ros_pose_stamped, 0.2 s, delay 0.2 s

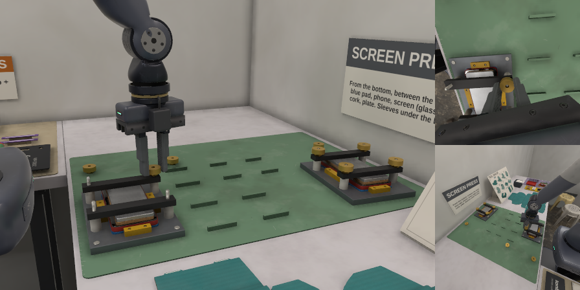R 382 15 64, 0 -1 -100, 98 22 0, 26. Base. Camera 236 -635 320, 37 88 -31, 92 -38 1
pose: {position: {x: 0.3818, y: 0.0152, z: 0.0644}, orientation: {x: 0.626, y: 0.780, z: -0.001, w: 0.004}}
gripper: {position: 0.0256}
base: {forward: 0.0000, left: 0.0000, turn_left: 0.000}

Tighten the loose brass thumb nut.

pose: {position: {x: 0.3827, y: 0.0163, z: 0.0641}, orientation: {x: 0.914, y: 0.405, z: 0.000, w: 0.002}}
gripper: {position: 0.0227}
base: {forward: -0.0001, left: -0.0001, turn_left: 0.000}
